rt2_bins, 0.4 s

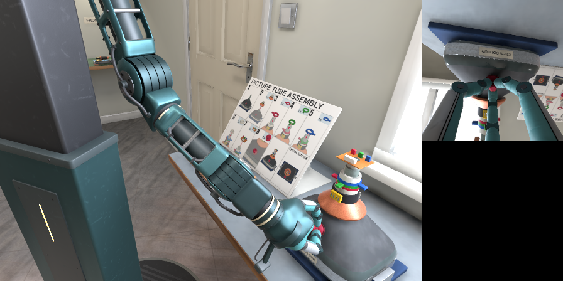R 48 -496 106, 66 -50 -57, 73 59 33, 7, tips 0 -11 151, 10 6 151, -11 6 151. Base. Camera -408 -443 523, 83 33 -45, 37 -93 0

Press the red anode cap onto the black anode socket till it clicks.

0 123 132 132 128 128 128 255 128 110 141 150 141 149 107 141 148 128 128 128
